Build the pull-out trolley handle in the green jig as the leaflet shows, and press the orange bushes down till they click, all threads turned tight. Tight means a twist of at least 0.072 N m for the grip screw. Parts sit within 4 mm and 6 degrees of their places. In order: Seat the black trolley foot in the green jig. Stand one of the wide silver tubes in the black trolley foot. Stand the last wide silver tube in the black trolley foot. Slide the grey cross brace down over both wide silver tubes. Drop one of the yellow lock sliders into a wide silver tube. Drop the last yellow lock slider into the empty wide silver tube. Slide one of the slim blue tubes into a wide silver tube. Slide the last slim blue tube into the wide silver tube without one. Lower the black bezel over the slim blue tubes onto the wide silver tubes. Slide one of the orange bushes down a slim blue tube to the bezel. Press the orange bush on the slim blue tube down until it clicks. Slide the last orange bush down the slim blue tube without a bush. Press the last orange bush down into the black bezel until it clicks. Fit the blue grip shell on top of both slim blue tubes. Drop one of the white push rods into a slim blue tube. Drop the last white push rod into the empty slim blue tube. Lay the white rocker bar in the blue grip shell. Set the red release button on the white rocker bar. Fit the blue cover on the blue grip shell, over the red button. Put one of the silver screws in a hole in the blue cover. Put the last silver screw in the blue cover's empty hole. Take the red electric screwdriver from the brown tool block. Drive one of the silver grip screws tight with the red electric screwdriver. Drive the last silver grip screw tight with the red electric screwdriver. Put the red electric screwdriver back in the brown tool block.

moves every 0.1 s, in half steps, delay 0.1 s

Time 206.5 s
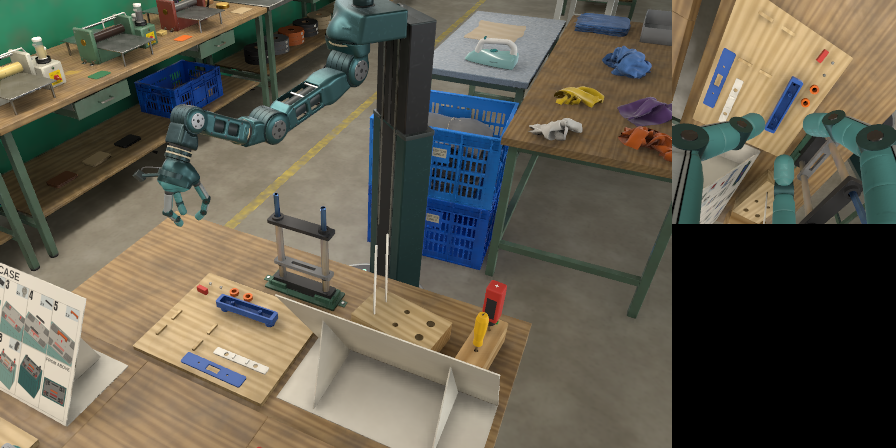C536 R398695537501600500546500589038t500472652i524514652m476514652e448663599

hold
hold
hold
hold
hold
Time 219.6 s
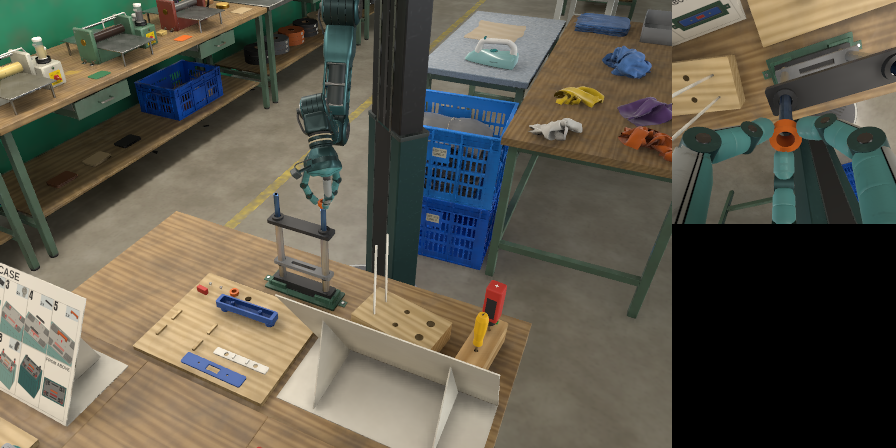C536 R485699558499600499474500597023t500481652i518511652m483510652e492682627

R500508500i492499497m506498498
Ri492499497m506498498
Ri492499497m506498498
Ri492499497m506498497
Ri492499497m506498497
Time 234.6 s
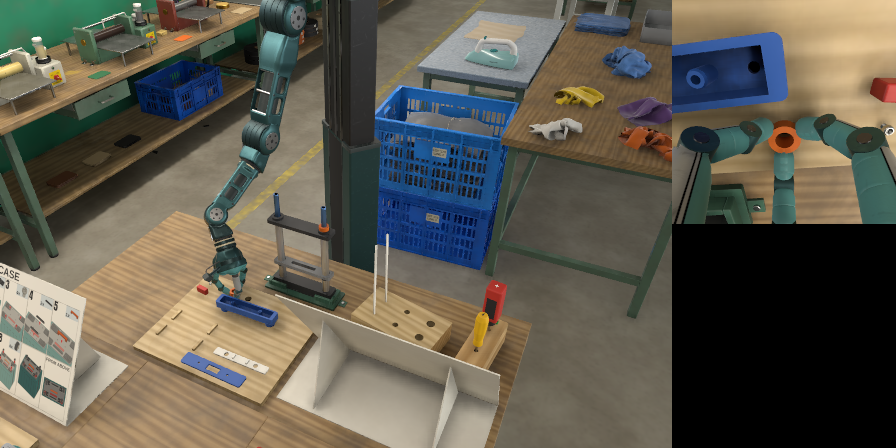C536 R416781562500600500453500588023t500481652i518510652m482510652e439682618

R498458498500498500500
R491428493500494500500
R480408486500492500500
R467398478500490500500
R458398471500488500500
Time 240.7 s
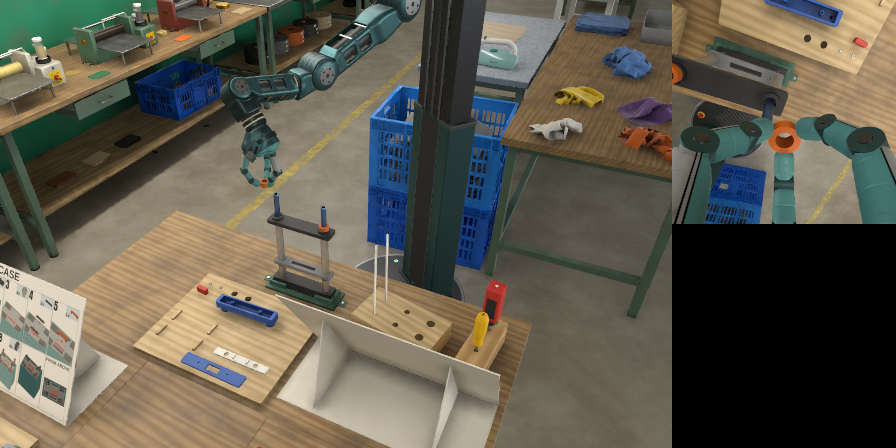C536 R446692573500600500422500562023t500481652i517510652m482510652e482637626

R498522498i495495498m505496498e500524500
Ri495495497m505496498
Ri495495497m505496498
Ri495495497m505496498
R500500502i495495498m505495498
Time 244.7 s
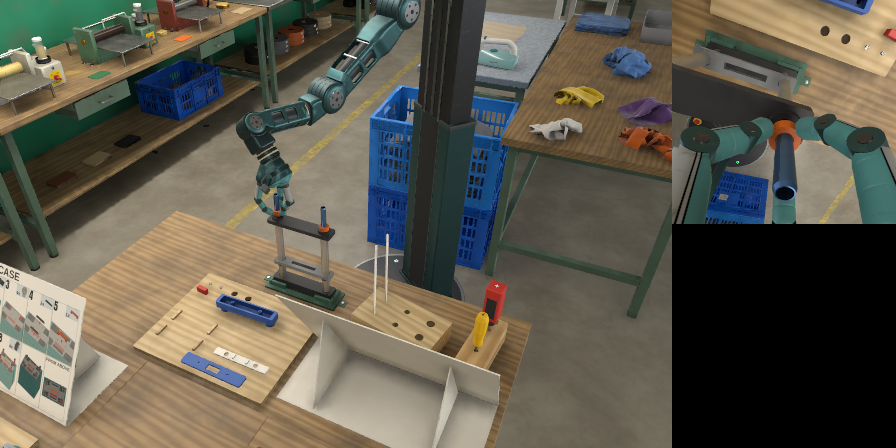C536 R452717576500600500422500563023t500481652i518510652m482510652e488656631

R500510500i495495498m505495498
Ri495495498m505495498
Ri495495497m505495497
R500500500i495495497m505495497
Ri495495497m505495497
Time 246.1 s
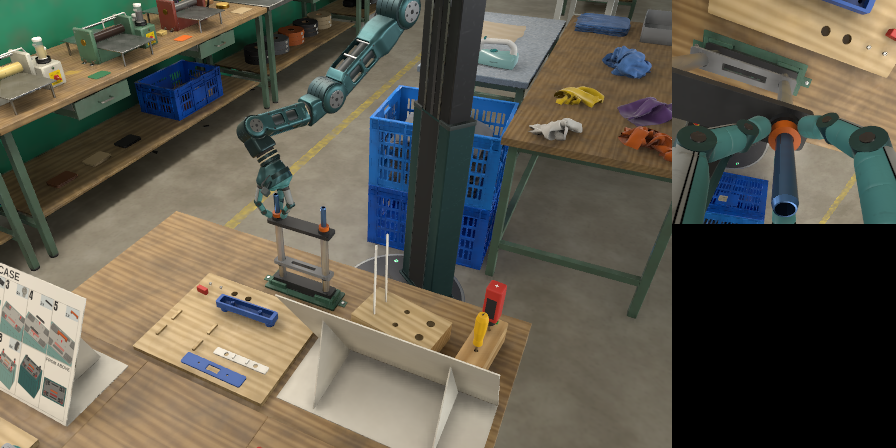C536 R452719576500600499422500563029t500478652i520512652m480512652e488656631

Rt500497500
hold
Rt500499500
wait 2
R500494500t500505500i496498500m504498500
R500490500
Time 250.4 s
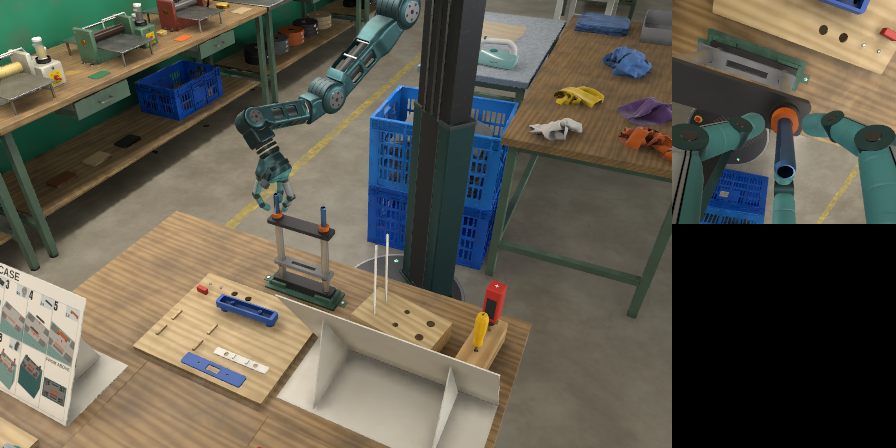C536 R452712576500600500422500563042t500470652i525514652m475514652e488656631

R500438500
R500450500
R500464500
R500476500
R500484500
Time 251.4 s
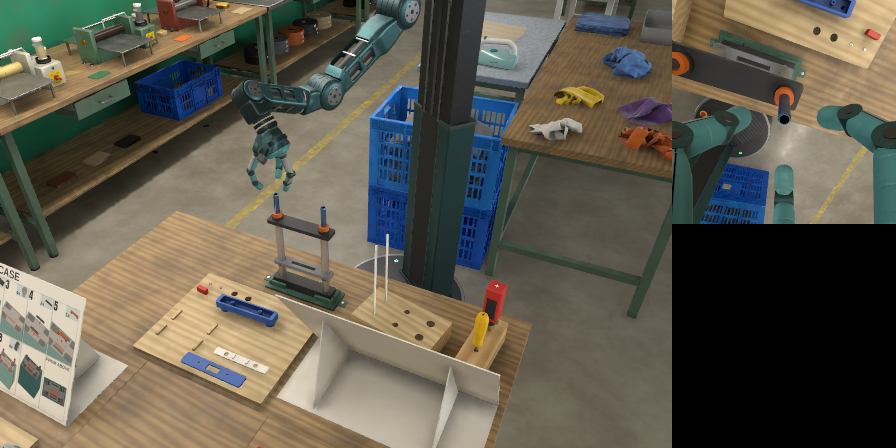C536 R452695576500600500422500563064t500460653i535520653m465520652e486653629

B502500500
B509500500
B520500500
B531500499
B541500499
B550500499
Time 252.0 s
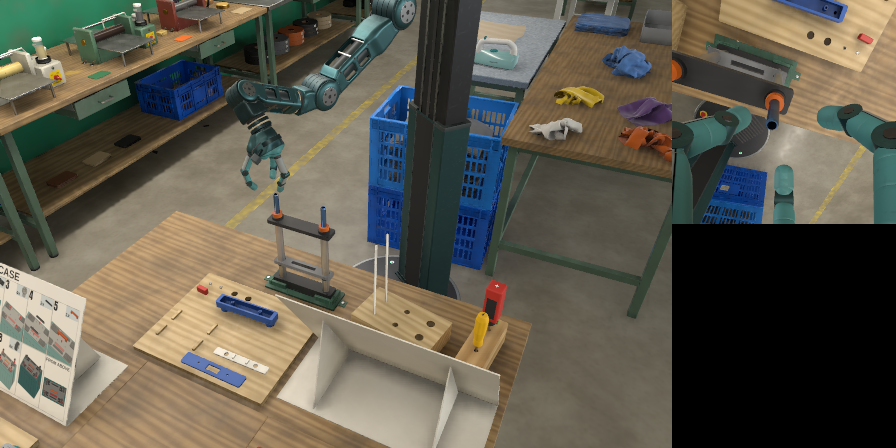C536 R446694574499600500422499563064t500460653i535520653m465520652e480653626

B558500499
B563500498
B567500498
B570500498
B572500499
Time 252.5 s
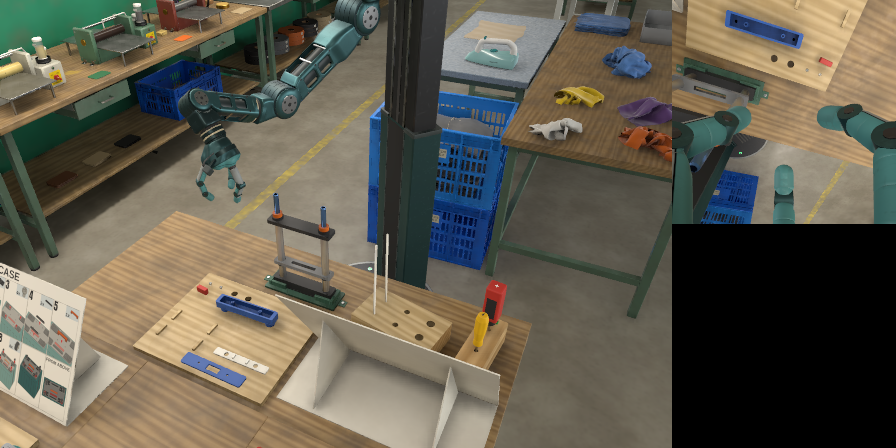C536 R418695562500600500422500563064t500460653i535520653m465520652e452653615

B571500499
B569500498
B564500498
B558500498
B550500499
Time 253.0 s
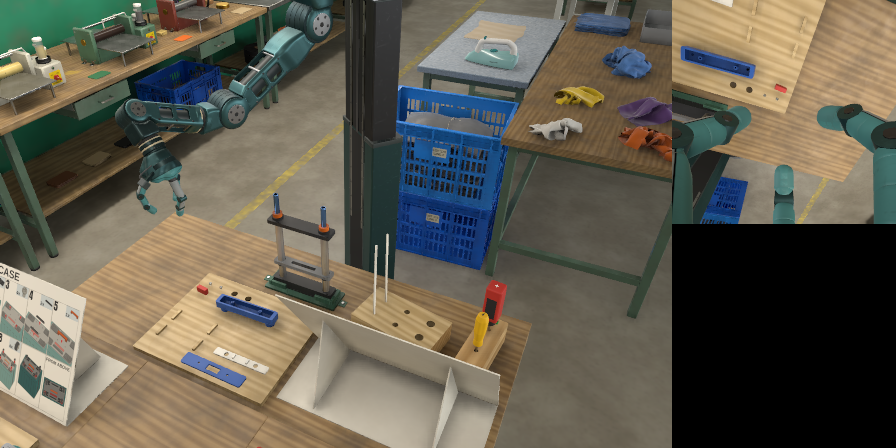C536 R383695548500600500423500564064t500460653i535520653m465520652e419653601

B542500499
B532500500
B522500500
B511500500
hold
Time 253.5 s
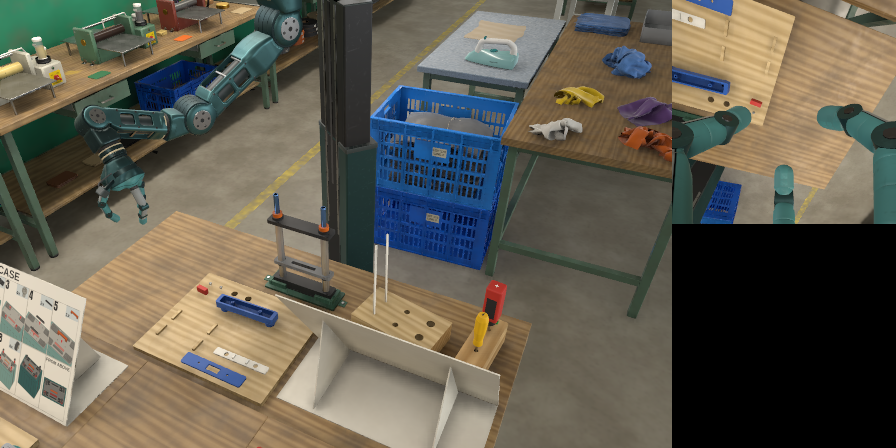C536 R364695541500600500423500564064t500460653i535520653m465520652e400653594

hold
hold
hold
hold
hold
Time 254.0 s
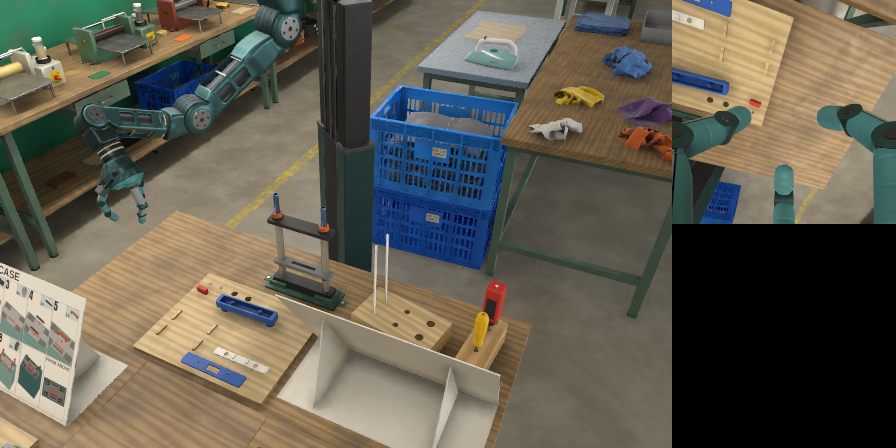C536 R365695541500600500423500564064t500460653i535520653m465520652e399653594

hold
hold
R516510502
R532526500500502500500
R556548497500504500500
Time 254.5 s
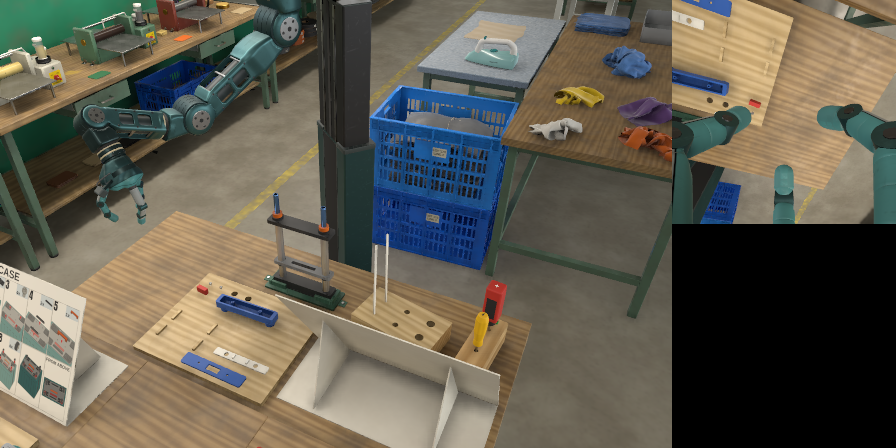C536 R365695541500600500423500564064t500460653i535520653m465520652e400654594

R570560497500508500500
R582570497500510500500
R583572499500510500500
R583574499500510500500
R579576500500512500500
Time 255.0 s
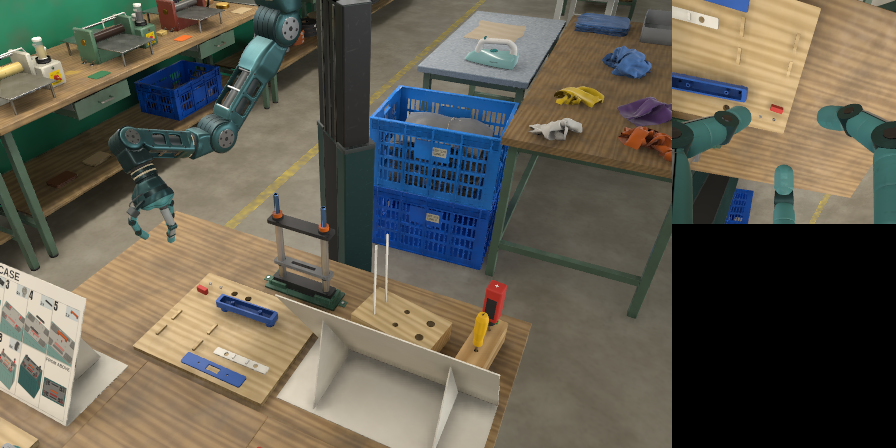C536 R383711540500600500427500569064t500460653i535520653m465520652e414671598

R578578498500512500500
R576580498500512500500
R576580498500512498500
R574582498498512498500
R572582498498510500500
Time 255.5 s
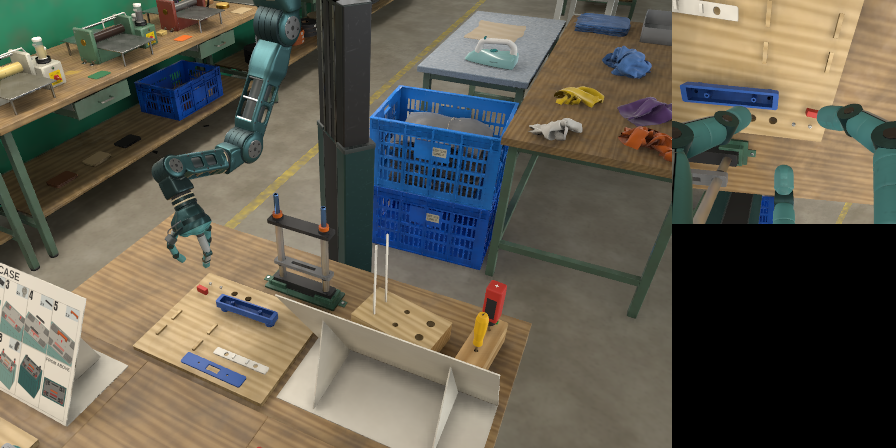C536 R403731540500600501435499576064t500460653i535520652m465520652e430683606

R572584498500508500500
R568582495500508500500
R564580494498506500500
R554568493498504500500
R544554496
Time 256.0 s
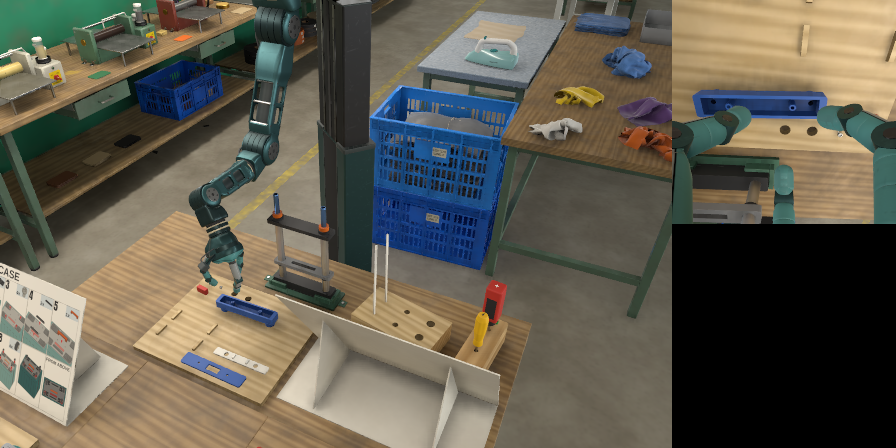C536 R421752538500600501441499581064t500460653i535520652m465520652e440688611

R528534496498502500500
R518522498
R510514497
R508510497
R504504497
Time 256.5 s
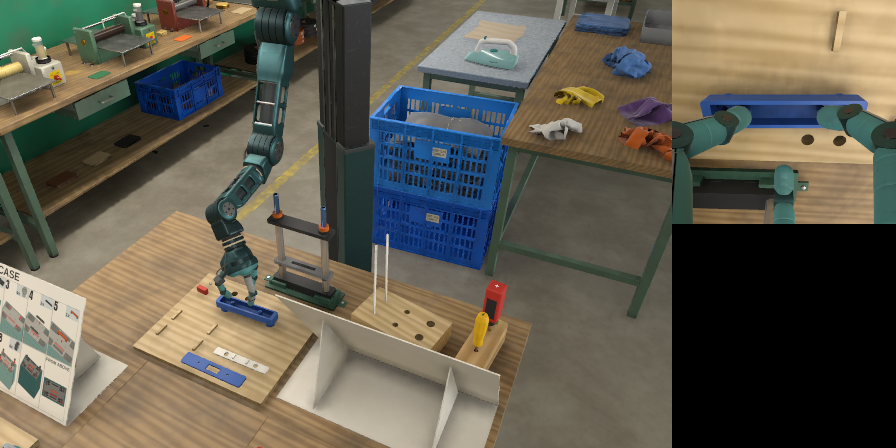C536 R428762538500600500442500582064t500460653i535520652m465520652e443688611

hold
hold
R496510501
R494522499
R494536497
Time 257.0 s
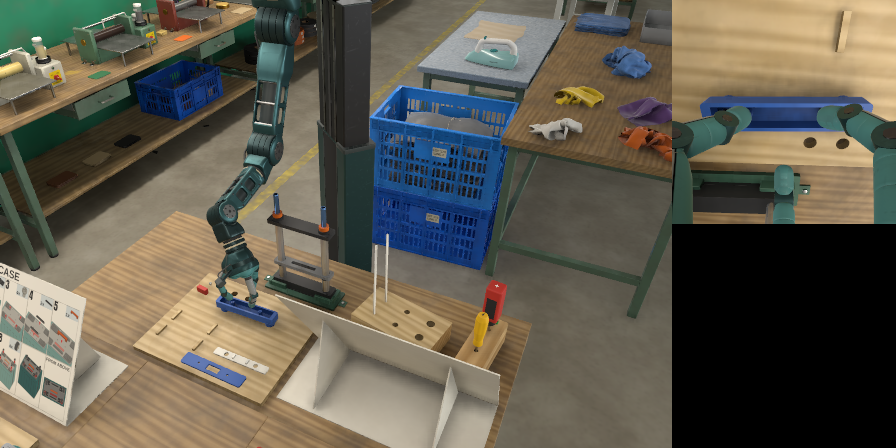C536 R429764537500600500442500582064t500460653i535520652m465520652e443688611

R493542495
R496546497
R498540498500500500500
R500532500
R500522500
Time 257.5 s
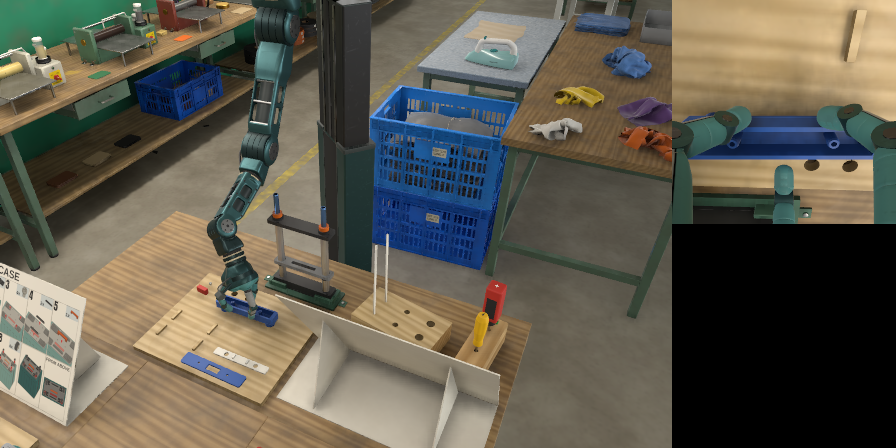C536 R428774536500600500442500582064t500460653i535520652m465520652e440685605

R500514500
R500510502
hold
R500502500
hold
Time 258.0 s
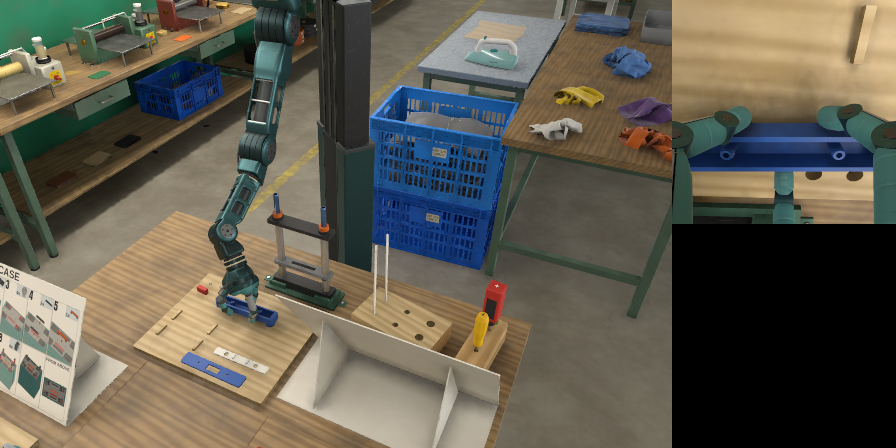C536 R427777537500600500442500582064t500460653i535520652m465520652e439683602

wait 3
Rt500506500i495497500m505497500
Rt500512500i490494500m509495500
Rt500513500i490494500m510494500
Rt500506500i495497500m509495500
Rt500499500i495497500m499500500
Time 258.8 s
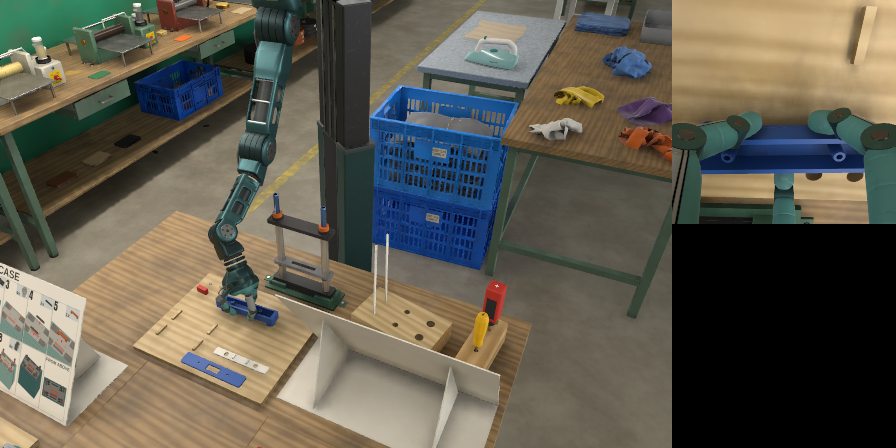C536 R427777536500600500442500582047t500470653i527516653m471517653e439683602

Rt500504498i496498498m504498498
Rt500509497i492495497m509495497
Rm510494497
Rt500505499i495497498
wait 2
R500480500i496499499
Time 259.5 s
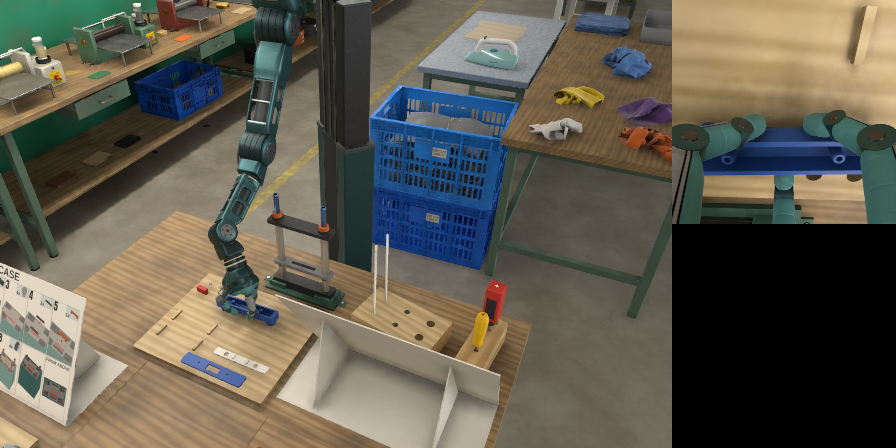C536 R427777536500600500442500582043t500473652i524514652m470517653e439683602

R500456498
R490426497i496499499
R479406495500498500500i495499499
R463398493i495499499
R452398490i495500499
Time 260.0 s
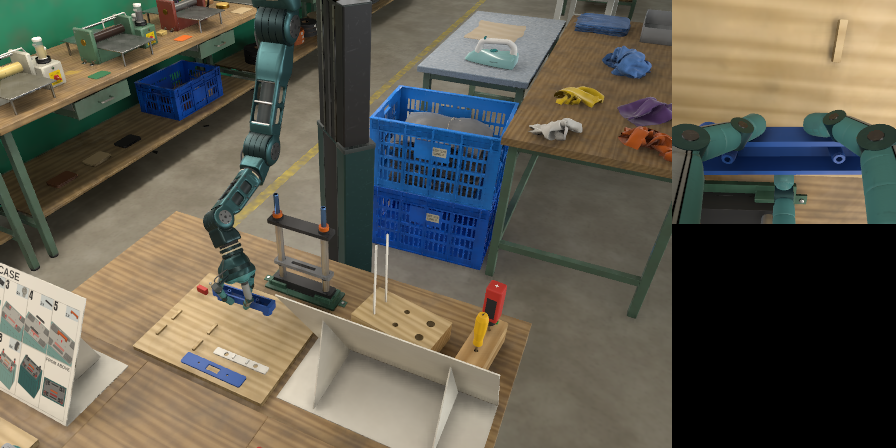C536 R426764536500600500442500581043t500473652i524514652m470517653e441687608

R444398489i495500499
R440402490502502500500i495500499m510494497
R436404490i495500499
R434404493i495500499
R435406495i495501499
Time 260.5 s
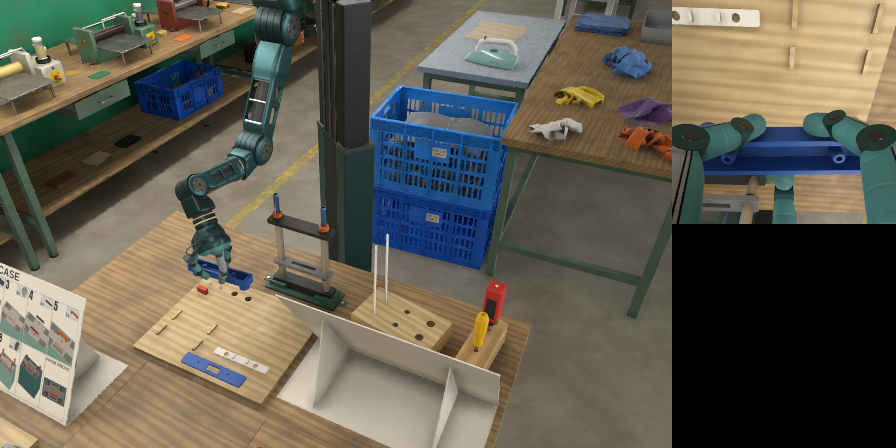C536 R412738533500600500442500582043t500473652i524514652m470517653e434684605

R433406497500502500500i495501499
R431406499i495501499
R430408501502502500500i495501499m510493497
R430410503502502500500i495501499m510493497
R432412505500504500500i495501499m510493497
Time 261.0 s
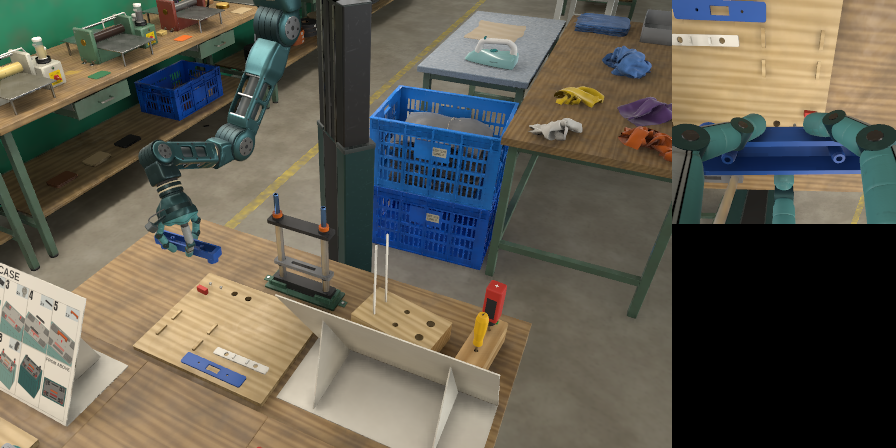C536 R394714533500600500443500582043t500473652i524514652m470517653e422675598

R443424508i495501499m510493497
R452440506500502500500i495501499m510493497
R468460504502502500500i495501499m510493497
R478474505i495501499m510493497
R488484504i495501499m510493497
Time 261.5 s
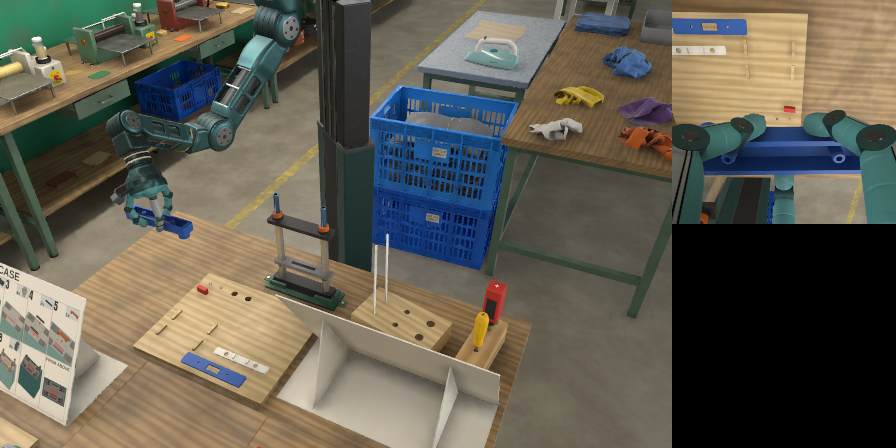C536 R380696534500600500445500584043t500473652i524514652m470517653e411665594

R492488501i495501499m510493497
Ri495501499m510493497
Ri495501499m510493497
Ri495501499m510493497
Ri495501499m510493497
Ri495501499m510493497
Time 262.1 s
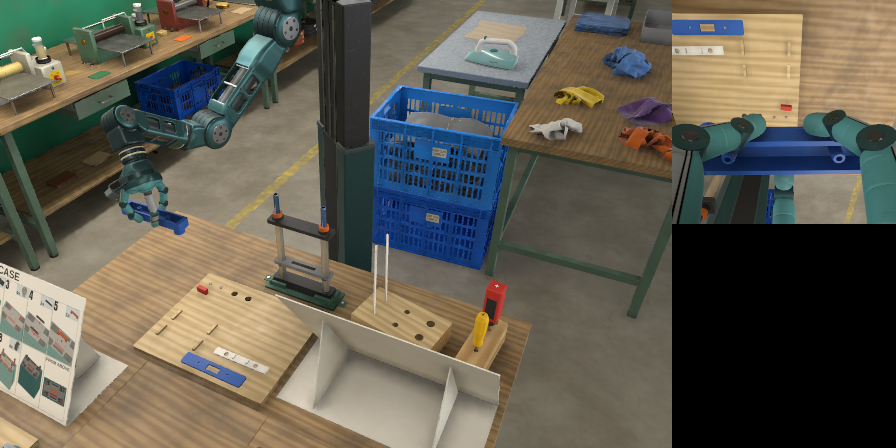C536 R378694535500600500446500584043t500473652i524514652m470517653e410663593

Ri495501499m510493497 B495500500
Ri495501499m510493497 B486500500
Ri495501499m510493497 B475500500
Ri495501499m510493497 B466500500
Ri495501499m510493497 B457500500
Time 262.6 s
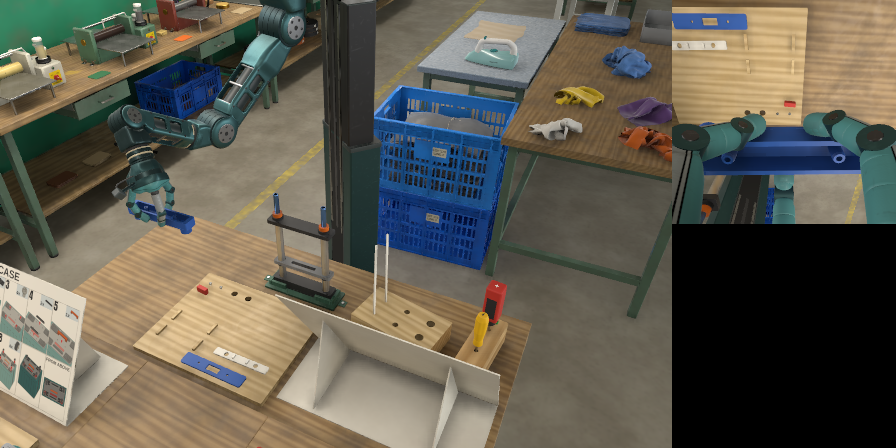C536 R384694537501600501446500584043t500473652i524514652m470517653e415663595

Ri495501499m510493497 B449500499
Ri495501499m510493497 B441500499
Ri495501499m510493497 B436500499
Ri495501499m510493497 B432500500
Ri495501499m510493497 B429500499
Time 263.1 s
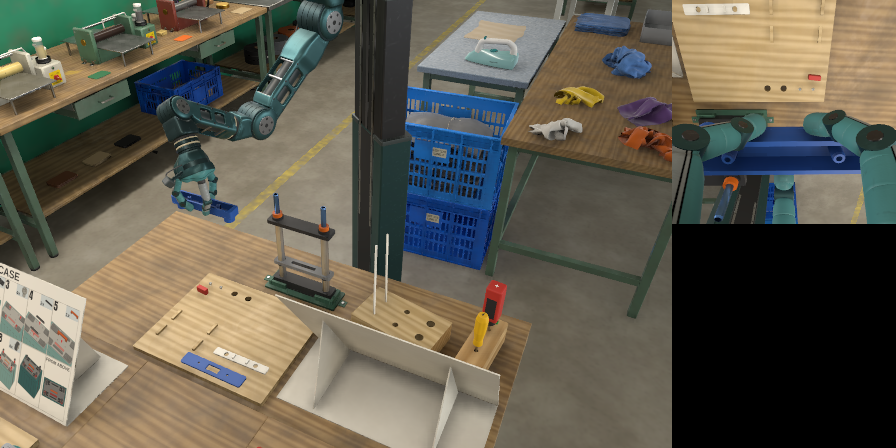C536 R411694549500600501446500584043t500473652i524514652m470517653e439663606

Ri495501499m510493497 B427500499
Ri495501499m510493497 B427500499
Ri495501499m510493497 B431500500
Ri495501499m510493497 B434500500
Ri495501499m510493497 B439500500
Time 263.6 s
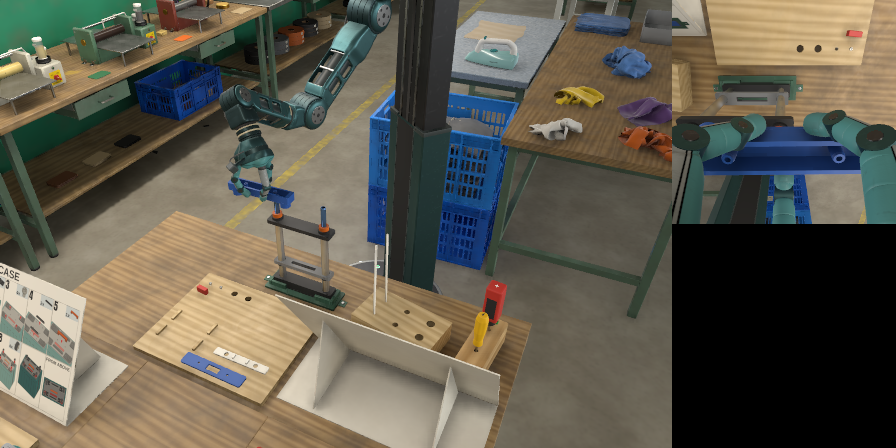C536 R446694563500600500446500584043t500473652i524514652m470517653e474663620

Ri495501499m510493497 B445500499
Ri495501499m510493497 B453500499
Ri495501499m510493497 B461500499
Ri495501499m510493497 B470500500
Ri495501499m510493497 B480500500
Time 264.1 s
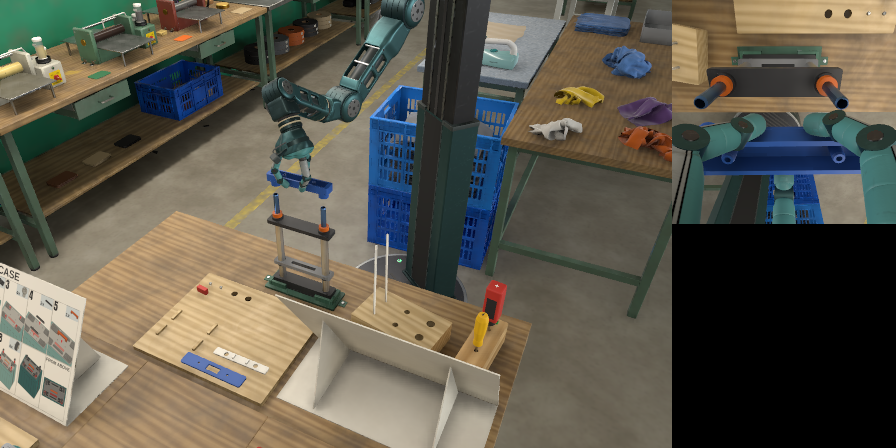C536 R469693573500600500446500584043t500473652i524514652m470517653e499663630

Ri495501499m510493497
Ri495501499m510493497
Ri495501499m510493497
Ri495501499m510493497
Ri495501499m510493497
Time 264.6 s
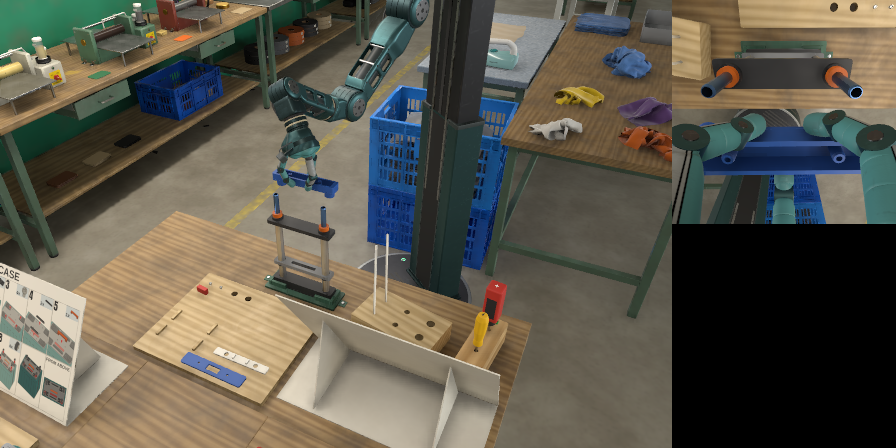C536 R471694574500600501446500584043t500473652i524514652m470517653e503663632

Ri495501499m510493497
Ri495501499m510493497
Ri495501499m510493497
Ri495501499m510493497
Ri495501499m510493497
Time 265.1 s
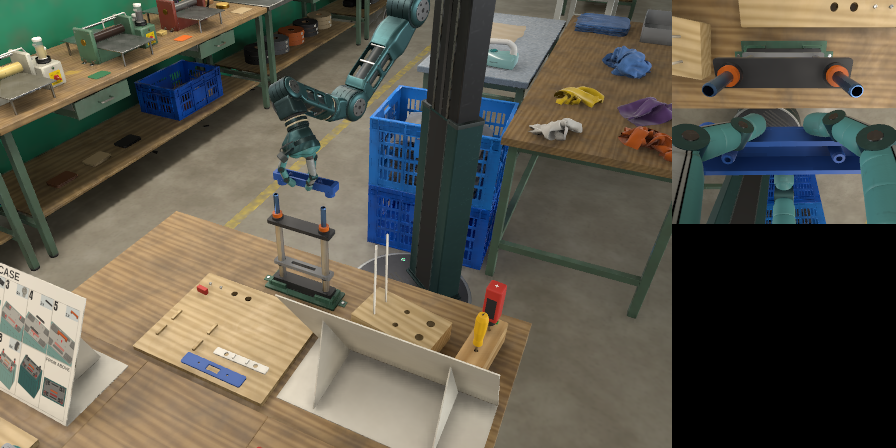C536 R471694574500600500446500584043t500473652i524514652m470517653e503663632

Ri495501499m510493497
R499498496i495501499m510493497
R496498486i495501499m510493497
R491498477i495501499m510493497
R489500477i495501499m510493497
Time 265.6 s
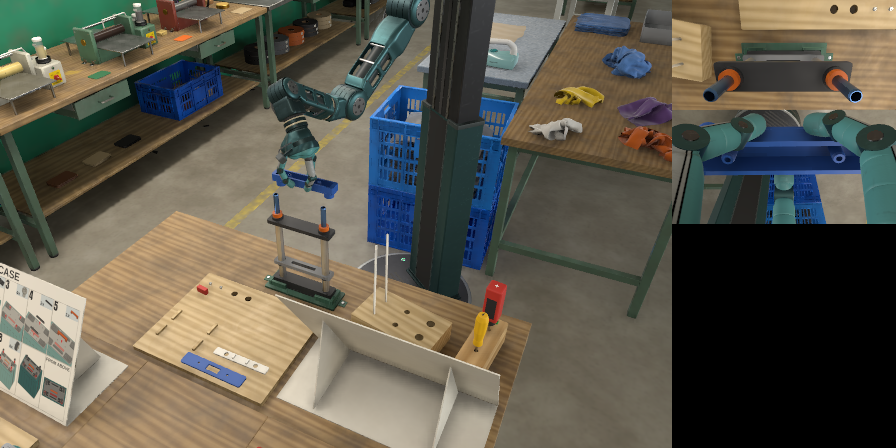C536 R471694572500600501446500584043t500473652i524514652m470517653e503662631

R491500481i495501499m510493497
R496500486i495501499m510493497
R499498492498498500500i495501499m510493497
R500498498i495501499m510493497
Ri495501499m510493497
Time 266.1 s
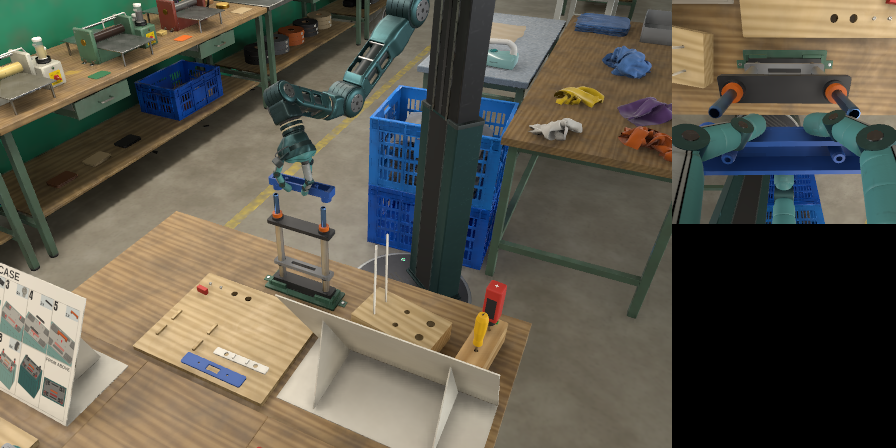C536 R469694568500600500445500584043t500473652i524514652m470517653e501658629

Ri495501499m510493497
Ri495501499m510493497
R497502496500502500500i495501499m510493497
R492506487502504500500i495501499m510493497
R489510481i495501499m510493497
R489512481502502500500i495501499m510493497
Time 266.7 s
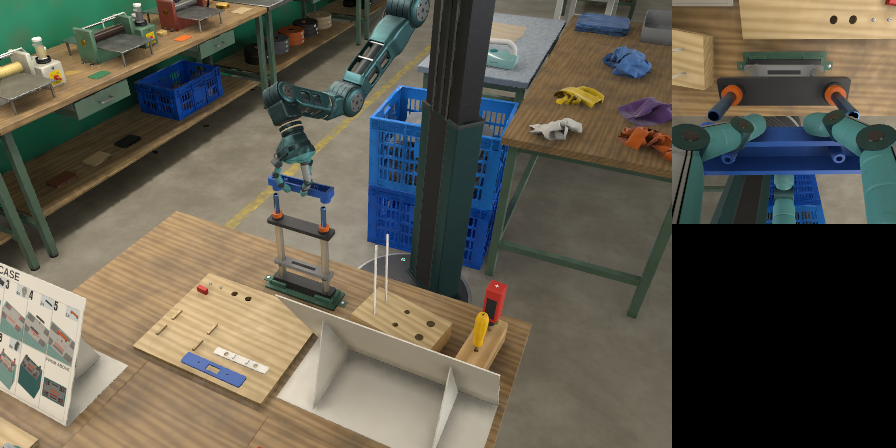C536 R468694567501600501446500584043t500473652i524514652m470517653e501657628

R492514489i495501499m510493497
R497510494500502500500i495501499m510493497
R500508500i495501499m510493497
R500508502i495501499m510493497
R500508502i495501499m510493497
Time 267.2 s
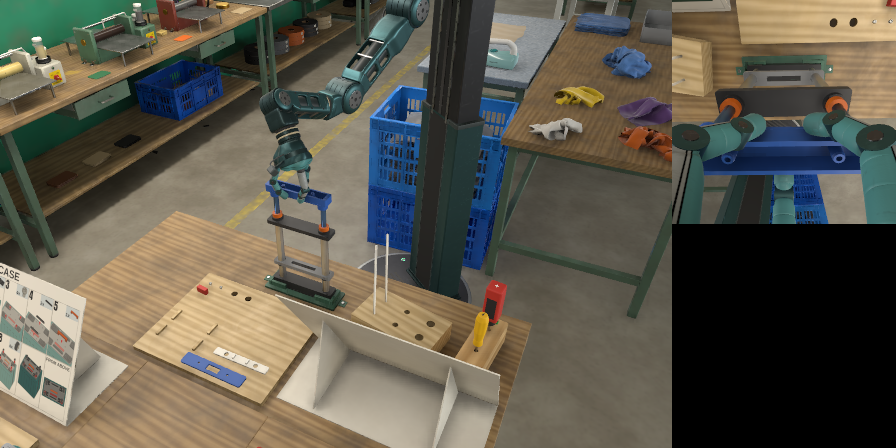C536 R467697565501600501448499585043t500473652i524514652m470517653e500655627

Ri495501499m510493497
Ri495501499m510493497
Ri495501499m510493497
R500500500500500502500i495501499m510493497
Ri495502499m510493497
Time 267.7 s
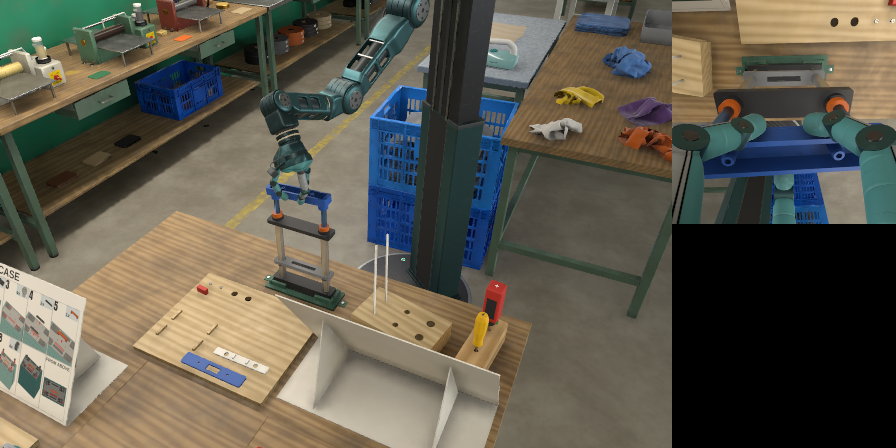C536 R467699565501600501448499585043t500474652i524514652m470517653e500655627

Ri495502498m510493496
R500494500i495502498m510493496
R500486500i495502499m510493497
R500478502i495502499m510493497
R505476507i495502499m510493497
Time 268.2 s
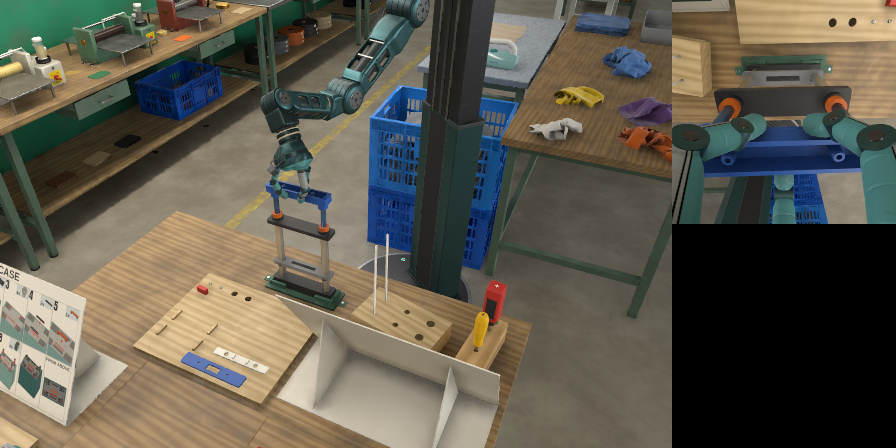C536 R467697565500600501448499585042t500474652i524514652m470517653e500655627

R508480511i495502499m510493497
R508490515498500500500i495502499m510493497
R506496513i496502499m510493497
R506500511i496502499m510493497
R505500505i496502499m510493497
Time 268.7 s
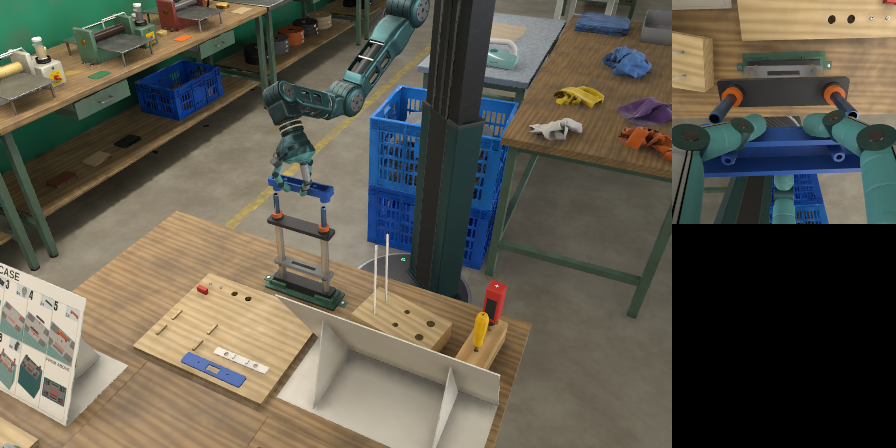C536 R468694568500600500448500585042t500474652i524514652m470517653e501658628

R503500504i496502499m510493497
Ri496502499m510493497
Ri496502499m510493497
Ri496502500m510493497
R497502496i496502500m510493497
R494506487500502500500i495502500m510493497
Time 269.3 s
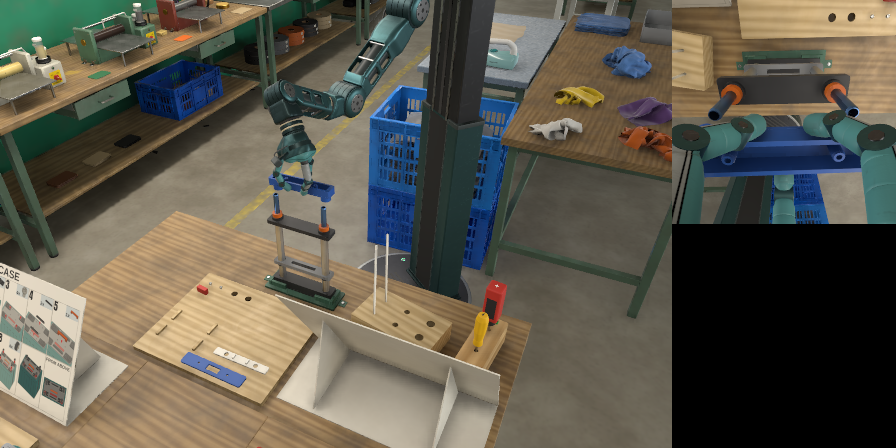C536 R469694568500600500448500585043t500474652i524514652m470517653e502659629

R491510481i495502499m510493497
R492514485500502502500i495502499m510493497
R495514491i495502499m510493497
R497512496i496502499m510493497
R498508500i496502499m510493497
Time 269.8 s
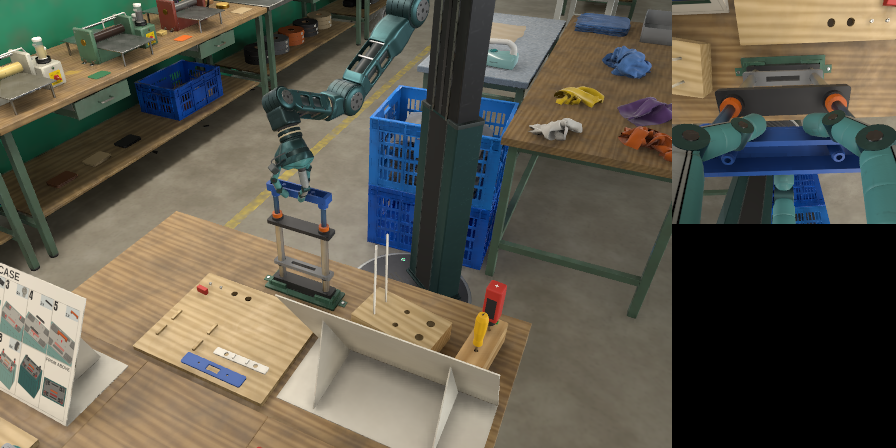C536 R467697565499600501449499586042t500474652i524514652m470517653e501656627

R500508502i496502499m510493497
R500508502i496502499m510493497
R500508500i496502500m510493497
Ri496502500m510493497
Ri496502500m510493497
Ri496502499m510493497
Ri496502499m510493497
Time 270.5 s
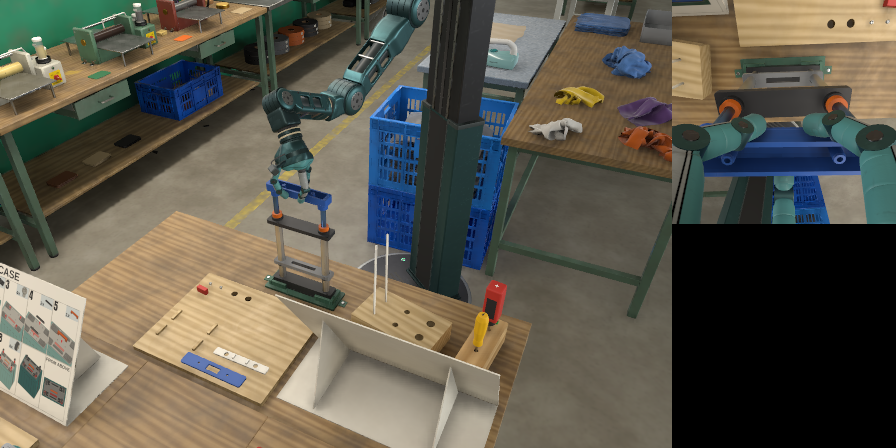C536 R467698565499600500449499586042t500474652i523514652m470517653e501656627

R500504500i496502499m510493497
R500502498i496502499m510493497
R502502498i496502499m510493497
R502502500i496502499m510493497
R503502504i496502500m510493497
Ri496502500m510493497
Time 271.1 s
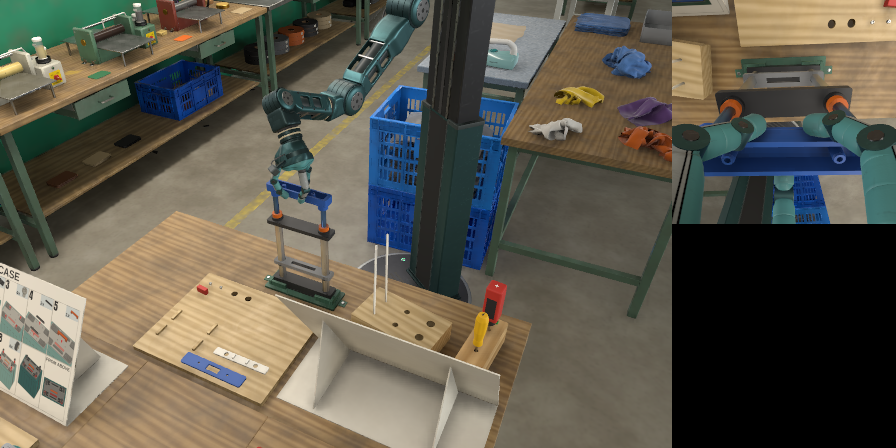C536 R467697565499600501449499586042t500474652i524514652m470517653e501656627

R499502504i496502500m510493497
Ri496502499m510493497
R496502501i496502499m510493497
Ri496502499m510493497
R498502498i496502499m510493497
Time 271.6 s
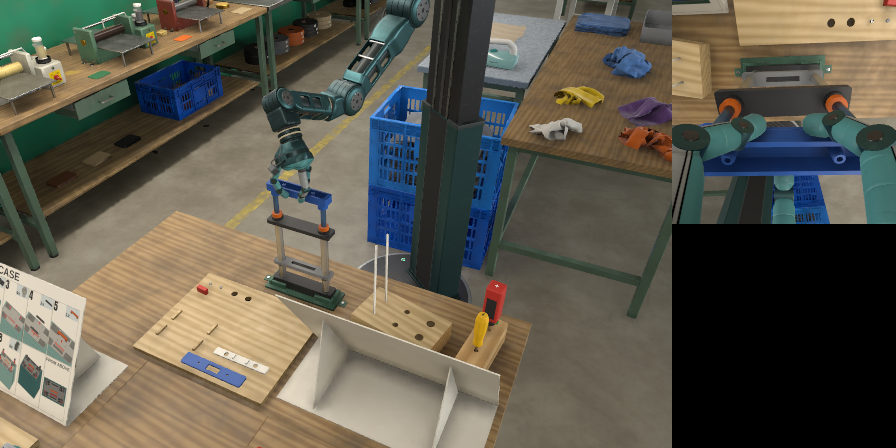C536 R467697565499600501449499586042t500474652i524514652m470517653e501657627

R499502496i496502499m510493497
Ri496502499m510493497
R502504498i496502500m510493497
R500506500i496502500m510493497
R500508502i496502499m510493497
Ri496502499m510493497
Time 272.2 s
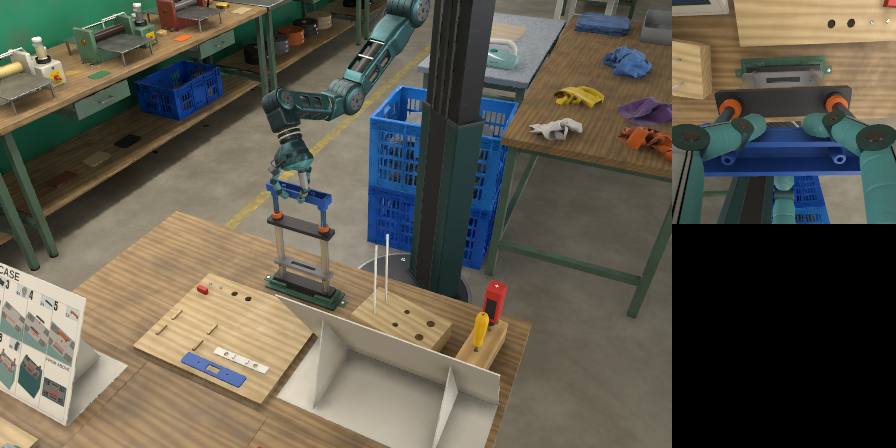C536 R467698565499600501449499586042t500474652i524514652m470517653e501656627

Ri496502499m509493497
Ri496502500m509493497
Ri496502500m510493497
R500502500i496502499m510493497
R500490500i496502499m509493497
R500476500i496502499m509493497
R500462500i496502499m510493497
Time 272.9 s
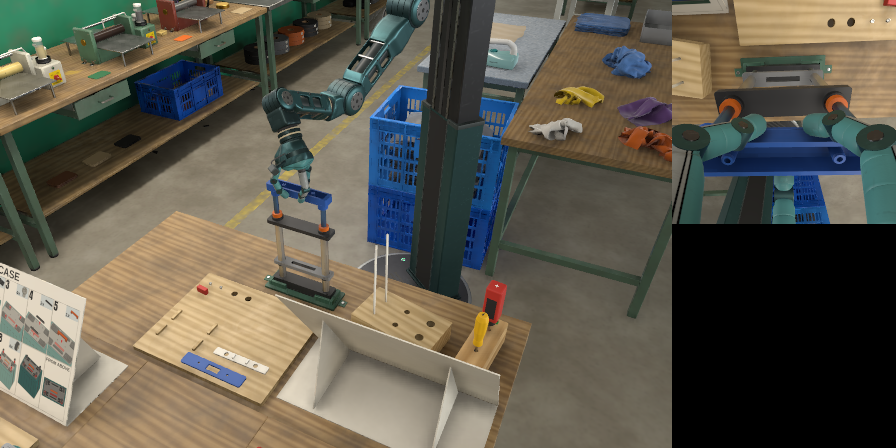C536 R467697565499600501449499586042t500474652i524514652m470517652e501656627

R505462505i496502499m510493497
R510476513i496502499m510493497
R510492517500500498500i496502500m510493497
R508500515i496502500m510493497
R505500509i496502500m510493497
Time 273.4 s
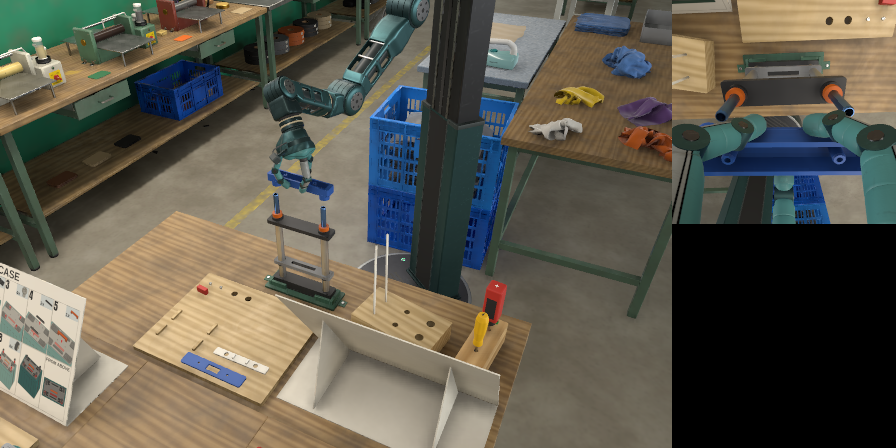C536 R469691567500600500449500586042t500474652i524514652m470517652e501657628

Ri496502499m510493497
Ri496502499m510493497
Ri496502499m510493497
Ri496502499m510493497
R498504498i496502499m510493497
R493514491500498500500i496502499m510492497
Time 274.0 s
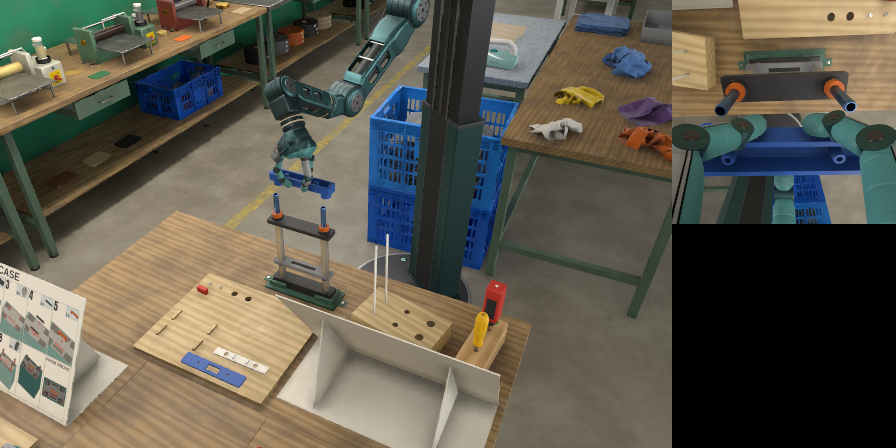C536 R469691568500600500449500586042t500474652i524514652m470518653e501658628

R490522483i496502499m510492497
R490526483500496502500i496502499m510492497
R492524487i496502499m510492497
R495518495i496502499m510492497
R498512498i496502500m510492497
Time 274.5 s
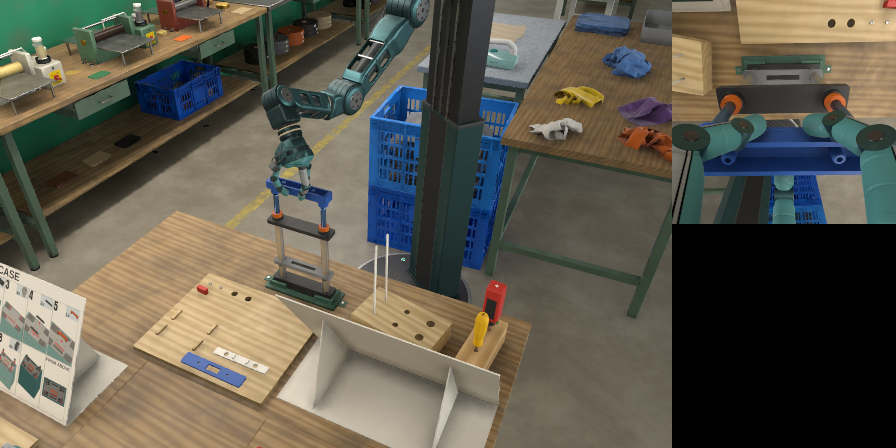C536 R467696565499600501447499585042t500474652i524514652m470518653e501656627

R500510500i496502500m510493497
Ri496502499m510493497
R500504502i496502499m510493497
Ri496502499m510493497
Ri496502499m510493497
